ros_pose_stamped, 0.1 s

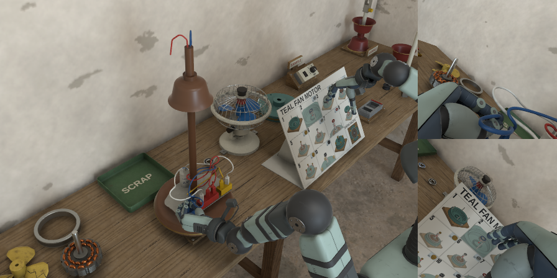R 499 -242 313, 0 0 -100, 100 0 0, 81, tips 13 -10 103, 18 89 104, 3 90 105, -11 90 102. L 562 310 162, 93 -35 -15, -35 -94 0, 0, tips 15 -35 104, 22 -39 105, 6 -48 106, -8 -36 47. Camera -159 769 1060, 63 -47 -61, -60 -80 0
right_pose: {position: {x: 0.4992, y: -0.2422, z: 0.3129}, orientation: {x: -0.707, y: -0.707, z: 0.000, w: 0.001}}
right_gripper: {position: 0.0806}
right_thumb: {thumb_x: 0.0125, thumb_y: -0.0104, thumb_z: 0.1033}
right_index: {index_x: 0.0178, index_y: 0.0890, index_z: 0.1043}
right_middle: {middle_x: 0.0033, middle_y: 0.0896, middle_z: 0.1053}
right_ring: {ring_x: -0.0105, ring_y: 0.0899, ring_z: 0.1022}
left_pose: {position: {x: 0.5623, y: 0.3102, z: 0.1621}, orientation: {x: 0.745, y: -0.137, z: 0.643, w: 0.115}}
left_gripper: {position: 0.0000}
left_thumb: {thumb_x: 0.0153, thumb_y: -0.0348, thumb_z: 0.1041}
left_index: {index_x: 0.0216, index_y: -0.0391, index_z: 0.1046}
left_middle: {middle_x: 0.0064, middle_y: -0.0477, middle_z: 0.1064}
left_ring: {ring_x: -0.0083, ring_y: -0.0361, ring_z: 0.0472}

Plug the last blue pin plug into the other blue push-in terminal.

right_pose: {position: {x: 0.4999, y: -0.2413, z: 0.3129}, orientation: {x: -0.707, y: -0.707, z: 0.001, w: 0.001}}
left_pose: {position: {x: 0.5606, y: 0.3098, z: 0.1620}, orientation: {x: 0.750, y: -0.135, z: 0.637, w: 0.118}}
left_gripper: {position: 0.0096}
left_thumb: {thumb_x: 0.0123, thumb_y: -0.0228, thumb_z: 0.1041}
left_index: {index_x: 0.0206, index_y: -0.0551, index_z: 0.1056}
left_middle: {middle_x: 0.0054, middle_y: -0.0577, middle_z: 0.1044}
left_ring: {ring_x: -0.0083, ring_y: -0.0341, ring_z: 0.0532}
